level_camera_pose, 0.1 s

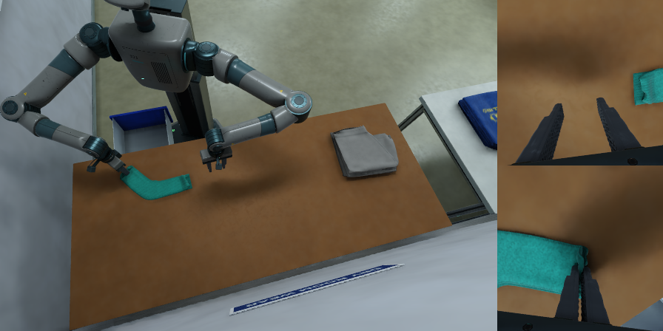R -585 1199 458, 7 100 -5, -80 9 59, 5. L -113 1091 447, -7 100 -2, -94 -7 -32, 54. Base. Camera 2034, 3 92 39, 100 -4 0
R354800365507600495420509559005 L472773362493600498406493468054 B500500500

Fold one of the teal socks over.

R355801364507600495420509559000
